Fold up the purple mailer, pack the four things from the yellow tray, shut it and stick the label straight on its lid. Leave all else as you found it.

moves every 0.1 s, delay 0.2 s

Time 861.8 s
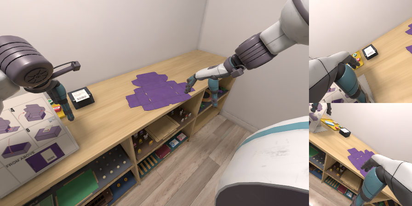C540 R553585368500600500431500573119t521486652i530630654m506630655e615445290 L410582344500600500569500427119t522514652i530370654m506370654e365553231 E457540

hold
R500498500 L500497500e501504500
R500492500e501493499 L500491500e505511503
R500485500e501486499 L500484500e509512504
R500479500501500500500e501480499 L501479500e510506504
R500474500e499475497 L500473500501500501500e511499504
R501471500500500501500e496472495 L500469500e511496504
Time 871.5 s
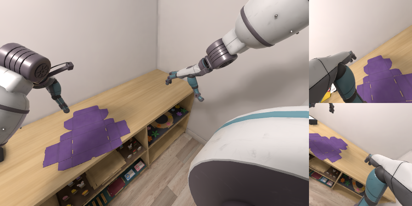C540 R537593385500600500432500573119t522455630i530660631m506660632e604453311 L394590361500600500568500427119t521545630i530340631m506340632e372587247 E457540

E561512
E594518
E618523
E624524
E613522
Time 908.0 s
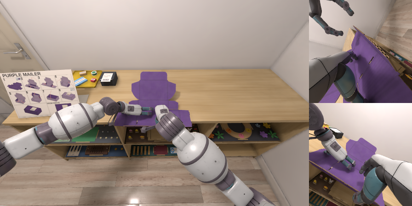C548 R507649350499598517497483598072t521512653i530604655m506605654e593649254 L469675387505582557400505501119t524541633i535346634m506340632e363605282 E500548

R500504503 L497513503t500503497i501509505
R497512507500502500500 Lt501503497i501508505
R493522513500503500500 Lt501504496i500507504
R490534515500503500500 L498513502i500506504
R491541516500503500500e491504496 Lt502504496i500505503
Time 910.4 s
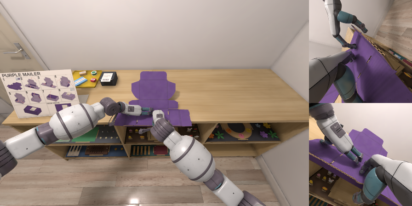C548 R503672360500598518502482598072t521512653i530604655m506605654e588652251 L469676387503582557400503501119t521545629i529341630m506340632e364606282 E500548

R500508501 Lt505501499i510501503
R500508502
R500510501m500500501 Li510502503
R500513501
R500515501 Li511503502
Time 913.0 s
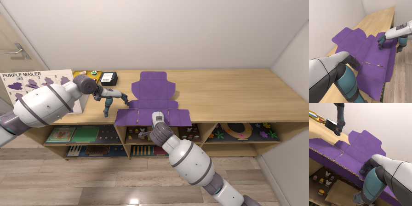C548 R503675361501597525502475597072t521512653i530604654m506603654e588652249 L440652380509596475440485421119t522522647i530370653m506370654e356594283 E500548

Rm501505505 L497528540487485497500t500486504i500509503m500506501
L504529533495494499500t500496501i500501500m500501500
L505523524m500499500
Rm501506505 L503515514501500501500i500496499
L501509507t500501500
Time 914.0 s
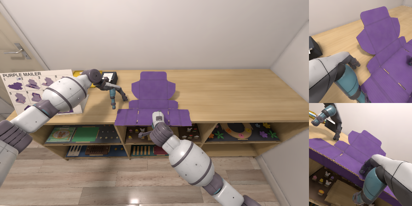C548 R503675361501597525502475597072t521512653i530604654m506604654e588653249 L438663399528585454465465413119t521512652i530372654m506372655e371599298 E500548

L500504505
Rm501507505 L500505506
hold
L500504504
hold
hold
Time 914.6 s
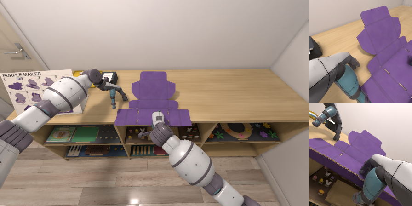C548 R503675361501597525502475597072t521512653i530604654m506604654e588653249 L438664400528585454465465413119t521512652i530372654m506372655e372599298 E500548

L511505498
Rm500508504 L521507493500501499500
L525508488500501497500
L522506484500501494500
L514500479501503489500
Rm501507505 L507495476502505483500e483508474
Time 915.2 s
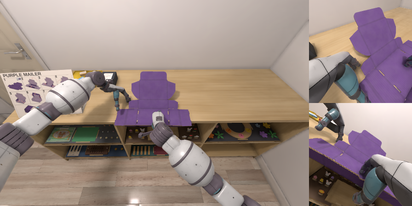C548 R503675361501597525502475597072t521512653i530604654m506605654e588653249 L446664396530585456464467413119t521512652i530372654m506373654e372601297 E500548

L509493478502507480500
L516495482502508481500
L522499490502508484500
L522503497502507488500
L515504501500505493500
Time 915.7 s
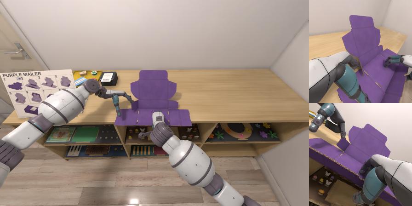C548 R503675361501597525503475597072t521512653i530604654m506605654e588653249 L454660384548576456448485416119t521512652i529372654m506372655e367607285 E500548

L504504503499502498500i502500500
L488503505498497504500
Rm500509505 L475502506498492508500
L468502506500484508500
L467505503504476506500i500499500
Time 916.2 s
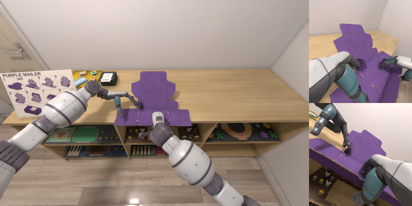C548 R503675361501597525502475597072t521512653i530604654m506604654e588653248 L453660384550575456447486416119t521512652i531373654m506372655e367609284 E500548

L474505496508471500500i499500500
L483502490513469495500i499500500
L491502488513471493500
Rm501509505 L495501490511476493500
L498502492510480494500
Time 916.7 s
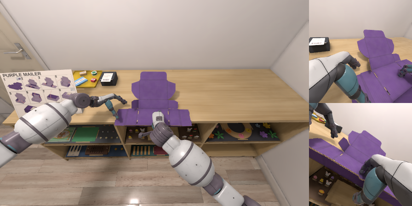C548 R503675361501597525502475597072t521512653i530604654m506604654e588653249 L443661382561578491489498401119t521512652i530373655m506372655e353605265 E500548

L498502493509482495500e507526458
L499505487508483495500e514531454
L502509477508484496500e519534447
L505512469506486497500e524536443
Rm501510504 L506513472504491498500e523529452
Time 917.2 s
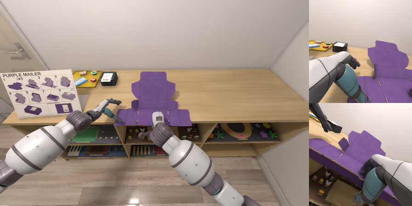C548 R503675361501597525502475597072t521512653i530604654m506604655e588653249 L442660377566570526523514404119t521512652i530373654m506372655e353614242 E500548

L505510480e515517468
L503507491e507507484
Le502502495
hold
hold
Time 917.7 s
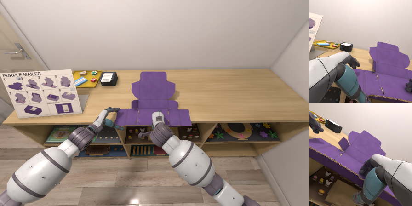C548 R503675361501597525503475597072t521512653i530604654m506605654e588653248 L444663365564567537534518408119t521512652i530373654m506372655e361625221 E500548

L510510506
Rm500509504 L518515511499500500500
L518511520498499500500
L511502527497498499500
L507495532495496499500
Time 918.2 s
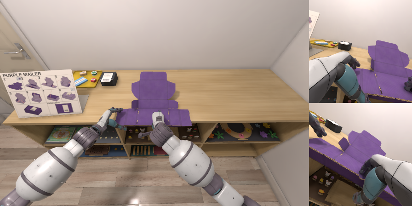C548 R503675361501597525503475597073t521512653i530604654m506605654e588653249 L448667367564567536534518408119t521512652i530373654m506372655e365628223 E500548

L508494532492493498500
L514495528492491498500
Rm501507504 L522496522494491498500
Rm501506505 L525498514495491499500
L523501508496492499500t502499501e534521506
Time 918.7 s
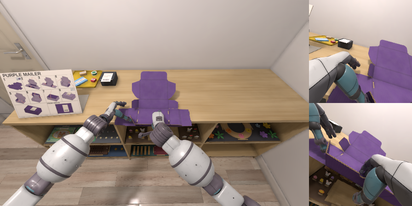C548 R503675361501597525503475597073t521512653i530604654m505606654e588653248 L454663381563569536544507410119t520513652i530373654m506372655e374635236 E500548

L514503504
L503503502t502499500
Rm501506504 L489503502501502501500t502499500
Rm501505504 L479503501502505501500
L470504496505506504500
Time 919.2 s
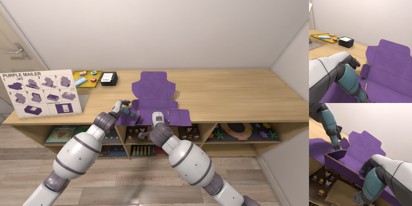C548 R503675361501597525502475597073t521512653i530604654m506606655e588653248 L460662383561570538550504414119t522511652i530373654m506372655e385642239 E500548

L465503488508506508500t500501500
L468498478515502516500t499501500
L473492472522498523500
Rm501505504 L478491469524495525500
L479491471524494525500
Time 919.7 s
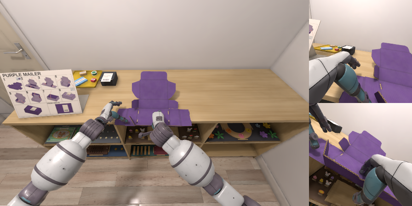C548 R503675361501597525503475597073t521512653i530604654m506605654e588653248 L445661376551572547542527413119t522512652i530372654m506372655e375636229 E500548

L481495477520495521500e556521440
Rm500503504 L486498484514496516500e549515457
L492500493508497509500e535510476
Le519506489
L499503503
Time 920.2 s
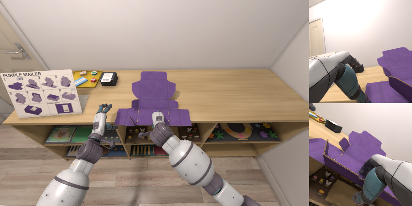C548 R503675362501597525502475597073t521512653i530604654m506606654e588653249 L434656364520564574529568433119t522512652i530372654m506372655e396646198 E500548

Rm501503504 L499503504500500500500
hold
Rm501502505
hold
hold
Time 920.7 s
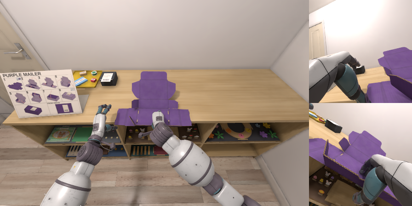C548 R503675361501597525502475597073t521512653i530604654m506605655e588653249 L434656363519563575529570434119t522512652i530372654m506372655e401648195 E500548

L500502503
L501501503
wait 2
Rm500502504 L499504503
L499515503
L499527504
L500533507
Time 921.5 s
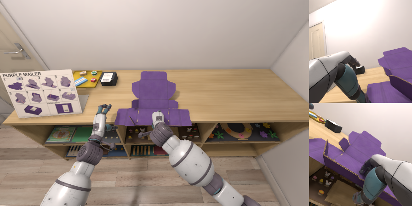C548 R503675361501597525502475597073t521512653i530604654m506605655e588653249 L434656363519563575529570434119t522512652i530372654m506372655e401648195 E500548

L499532513
Rm501502503 L499524521
L500513526
L500497524499500499500
Rm501501504 L499484517497500496500e465492520
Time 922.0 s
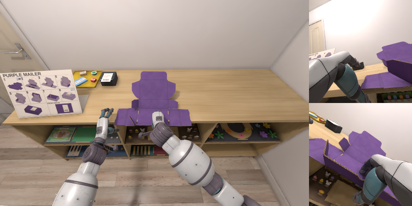C548 R503675361501597525502475597073t521512653i530604654m506605655e588653249 L433670367519563575529570434119t522512652i530373654m506372655e413652197 E500548

L497473512494501489500e443482521
L497469511491501481500e435476525
L503470513488500474500
L511473515485500471500t500497501
R501523501 L520479516485501472500t500496501
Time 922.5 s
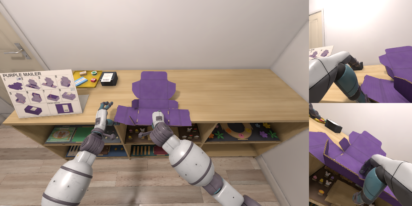C548 R503675362501597525502475597073t521512653i530604654m506606654e588653249 L434658375533564569541556428119t522515651i530373654m506372655e389645212 E500548

Rm501499504 L526486515486502475500t501495502
Rm501498504 L530494515487504479500e483489534
R501524501 L530498515488505482500
L526502513490506486500t503499501
Rm501497504 L521504510493505490500t504500500
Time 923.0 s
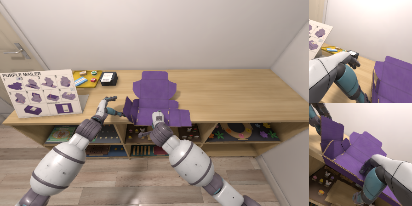C548 R503675361501597525502475597073t521512653i530604654m506607654e588653249 L445650380561558554555518418118t519511653i530373654m506372655e379639226 E500548

L511503506
L504503504498501498500
R501524500 Lt502501500
Rm500496504 L500502503500500500500t502502500
Lt501502500
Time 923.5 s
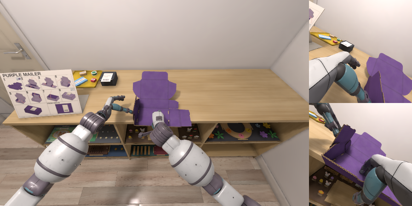C548 R503675362501597526502474597073t521512653i530604654m506606655e588653249 L454650383573553543550501414117t522510653i530372654m506372655e375636236 E500548

Lt500502499
Rm501495503
R502523501488499502500 Lt499502499
R503520504483498505500
R504518506477497507500m501494503
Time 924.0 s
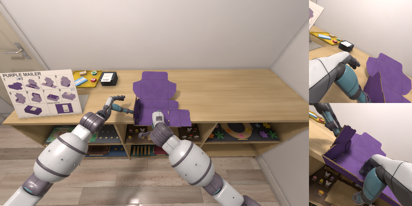C548 R503675362501597526502474597073t521512653i530604654m506606655e588653248 L454650383573553543550501413119t523511652i530372654m506372655e375636235 E500548

R505519507474497509500 Lt499502499
R505521506474497509500
R505522504473496509500m500499505
R505523502473496510500m499502506 L500502503
R505523501473497510500m499504507 Lt499500500
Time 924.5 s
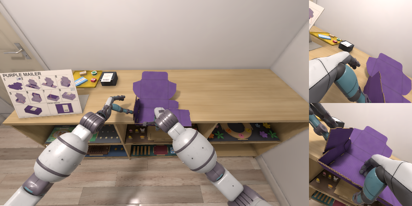C548 R504672364492600504500496600070t521511653i530604654m507600652e588650258 L454650383573553543550501414119t522512652i530372654m506372655e376637235 E500548

R505524500473497509500m499507507 Lt500498500
R504525499472497509500t500501500i501502500m498510507 Lt500496501
R504525498473497509500i501504501m498513508 Lt501494501
R504525496474498508500m497516508 Lt501494502
R503525494477498506500t500502500i501506501m496518508 Lt501496501
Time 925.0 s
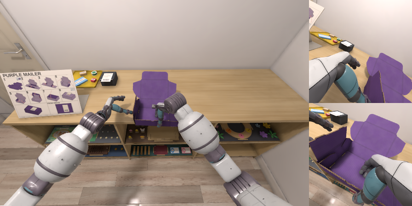C548 R506669367479594473492526596066t521511653i529601654m507594652e587646270 L454650383573553543550501414119t521511652i530372654m506372655e375636235 E500548

R501527492482499503500m496520507
Rt499505500i500506500m495522506 Lt501500500
R500529490488499501500t499506500m495523506
Ri500506500m494525505
R500529490488500501500t498506500m494526505 Lt501501499
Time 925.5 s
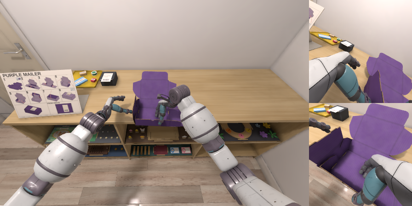C548 R507668368473586457486540590069t522509653i530603655m508594653e585644276 L454650383573553543550501414113t522505653i530372654m506372655e375637235 E500548

R500528491t498506501m493527505
R501527493t498506500m493528504 Lt501501500
R501527494m493528504 Lt501500501
R502526495m493529504
R502526496m493530503 Lt501500500
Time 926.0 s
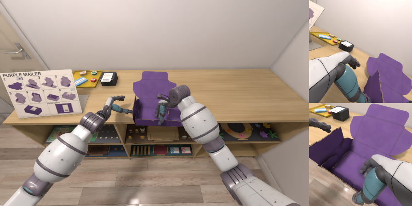C548 R507667368472586457486541590069t521511653i530605655m507596653e585644276 L454650383573553543550502414113t522506652i530373654m506372655e376637235 E500548

Rt499505500i500502500m492531503 Lt501501499
Rm492532503
Rm492533502
Rm492534502
Ri500501499m493535502 Lt502500501
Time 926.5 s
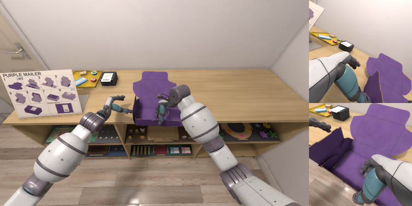C548 R506667368472585456485542590069t521512653i530606655m506597653e585644277 L454649383573553543550502414113t522505653i530373654m506372655e376637236 E500548

Rm493536501
Ri500500499m493537501
Ri500498500 Lt501502499
Ri500498501m493538502
Ri500498501
Rt500503500 Lt501500500
Rm493539501
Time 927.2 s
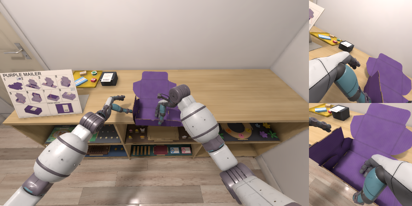C548 R506667368472585456485542590068t521513653i530605654m506598652e585644277 L454649383573553543550502414114t523506653i530372654m506372655e376637236 E500548

hold
Rt501503501
Rm493540501
hold
Rt501503500
Rm493541501
Rm493541500 Lt500501500
hold
Rm493542500
Rt501502499
hold
Rm493542500
Rt500501500 L502504506498500500500
L504508514491503499500
Rt500500501 L506513525483506498500
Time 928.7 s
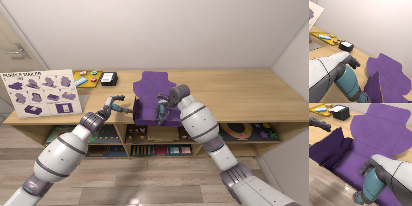C548 R506667368472585455485542589068t522513653i530604655m506599652e585644277 L454649383573553543550502414113t523506653i530372654m506372655e376637236 E500548

L506517535476508498500e493481560
L507520538471511497500e515493563
Rm493542500 L512520535471515495500e522492565
R503526497t500501500m493542500 L515518531475519492500e521487564
L517515521484525488500e523489553
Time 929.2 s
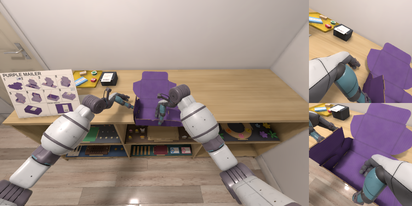C548 R507667367473585455486543589069t521512654i530604655m506599651e585644277 L458656395580559511537467413114t522506653i530373654m506372655e374630258 E500548

L519513510492530484500e529496543
R502527497t500501499 L521507505497531484500
L521505503500528486500
Rm493541500 L514500497505518492500t500500499
L507497489510508497500
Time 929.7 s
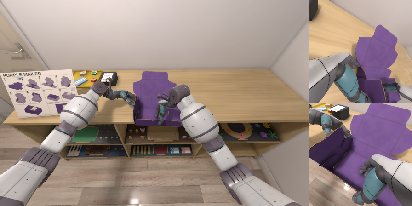C548 R507667368473585455486542589069t522512653i530604655m506599651e585644277 L467660399583537459482447417114t522506653i529372654m506372655e389626286 E500548

Rm494541500 L503496482512502500500i502499500
R502526495 L501497480510500500500
Rm494539501 L501499482508499500500t501501500i502500500
Rt499501501 L501500485506499501500
Rm494537502 L501501491503499501500m500502500
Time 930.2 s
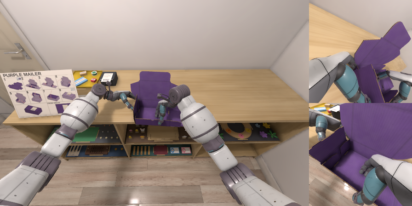C548 R507667368472585456486542590070t522512653i530604655m506601650e585644277 L469658390580541456471462412115t522506652i530371654m506371655e389629283 E500548

Rm495536502
Li500501501m501506501
Rm495535502 Lm501508501
Li499502501m501509501
Rm495534503 Lm501509501
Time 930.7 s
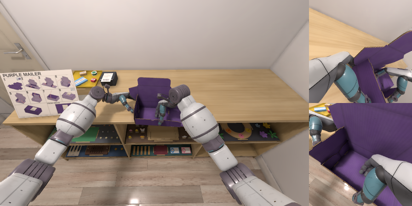C548 R506667367472585455486542589071t522511653i530604655m506600650e585644277 L469657387580543459472466410117t522507652i531371654m505367654e386630276 E500548

Rt499503500 L502504502m501510501
Rm495533503 L506503505500496501500
Ri500501500 L511504507501491503500m501511502
L514507502506484505500
Rm495532504 L514510497511479506500t502497501i500499500
Rt499503500i500502500 L508509495511476509500t503496501e485509460
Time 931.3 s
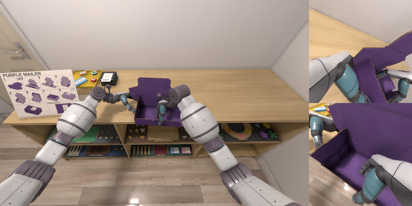C548 R507667367472585455486542589070t521511653i530603655m506600650e585644277 L472657388582546466480467407117t521511651i530373654m506375655e385632272 E500548

Rm495531504 L500506496508476511500m500501500
Rt499504500 L495503497506477511500t498503501m499500500
Ri500502499 L493501497505478511500t497502501m499499499
Rm495531504 L493499497503481510500
Rt499503499m495531504 L495499497502486508500t497501500
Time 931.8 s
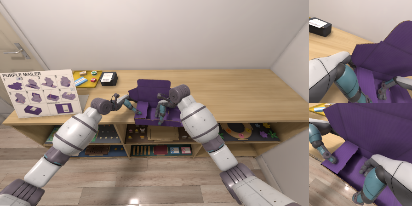C548 R506667367472585455486542589069t521511653i530603655m506599650e585644276 L473659387579561503518481404116t525510652i530372654m507375655e382636258 E500548

Ri500501500m495530504 L497500498503490506500t497499500m500503500
Ri500499501 L498501498503492505500t498495501m500504500
Rm495529505 L499500498503494504500t497494500m500505500
L500500498504495504500t498495500m500505500
L501500499505496505500t498494500m500505500
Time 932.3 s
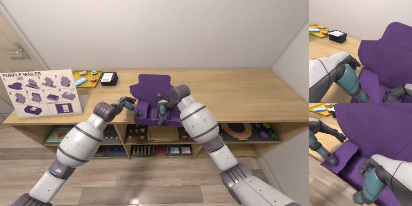C548 R506667367472585455486542589069t522513653i530605654m506599650e584644277 L470657385568569523542489410115t524510653i530373655m506378654e390643249 E500548

Rt498501500m495530504 L502501499506497505500t498492500m500505500
Rt498501501 L502500499507498505500t498492499m500505500
L502500499506499504500t498493499m500505500
Rt498501501 L502500499506500504500t498491500m500505500
L503501500506501505500t498493500m500505500
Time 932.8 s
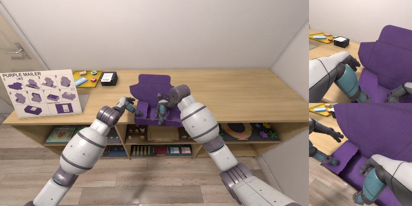C548 R506667368472585456486542590069t521512653i530604655m506599651e584644277 L470655382561572534548502412101t523501653i530373655m506386654e394647243 E500548

L503501501505503505500t498492500m500505500
Rt499502500 L504502502504506505500m499505500
Ri499501500 L504502503503507506500t498493500m499505500
L504502503503508506500t498491500m500505500
L505502503503509506500t498489500m500507500
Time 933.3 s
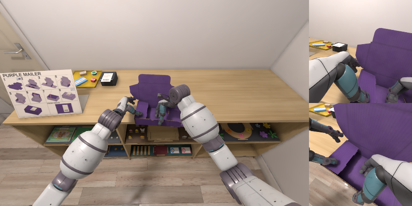C548 R506667368472585455486542589070t521511654i530604655m506599651e584644277 L472654381557573537541513410089t523493653i530373655m506394654e392646242 E500548

Rm494529505 L505502503503510506500t498490500m500505500
L506502504501511507500t498490500m500506500
Rt499503500 L506502506499514508500t498492500m500505500
Rt499503499m495530504 L506503506497514508500t498499500m500505500e471472530
L502503505498509505500t498500500m500505500e481481520
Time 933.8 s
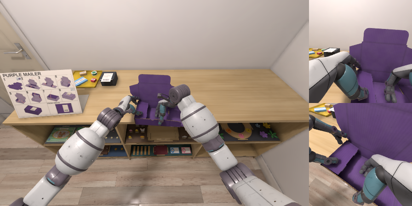C548 R507667368472585455486542590070t521511654i529604655m506599651e584644277 L474653380555578532525521406074t524481653i530373655m506402654e385641247 E500548

Ri500501500 Lt498500500
L500505502
Rt499502500 Lt497499500
R502526496
L502504505497506503500m500503500
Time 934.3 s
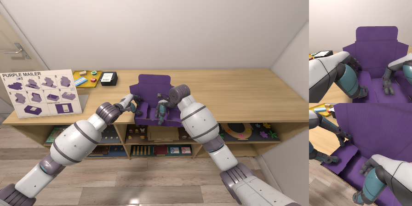C548 R506667368472585456486542590068t521512653i529604655m506599651e584644277 L475653380552582523511520403066t524477653i530373655m506408654e377633255 E500548

Ri501501500 L507504506494515509500t498499500
Rt499501500m495531504 L508504509491522514500t498496500m500505500
L509505509489524516500t498493500m500505500
Ri500501500 L508506509486522518500t499492500
L508509509484519521500t500493500m500504501
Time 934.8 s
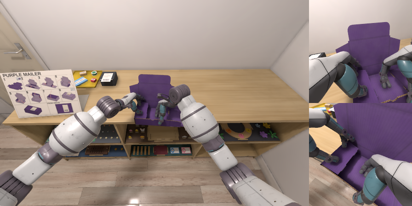C548 R507667368472585455486542590069t521512653i530604655m506598651e585644277 L478653381543590505487512402060t522474653i530374655m506413654e371620273 E500548

Rt500501501 L505508509487520522500t500499500m500503501
L503506507493523520500t500499500m500502501
L502509505497527519500t500496498i501504501
L502509505499528519500t501484496i501512503m500503499
L501503505500528518500t502481494i500514503m500503499
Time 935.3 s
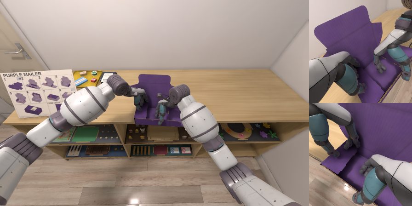C548 R507667368472585456486542590070t521511653i530604655m506599651e584644277 L478654383509598481455487411050t522467653i529373655m506420654e377610294 E500548

R502525496t499503500m494532504 L500503504500528517500t502477492i500515502m500504498
L498503505501529513500t502483493i500511500m500504498
L497503506501530506500t501490496i500507500m500504499
L494504507500531501500t500501502i500497499m500501501
Rt499503499i499501499 L492504507499532497500t500500501i500498498m500501500
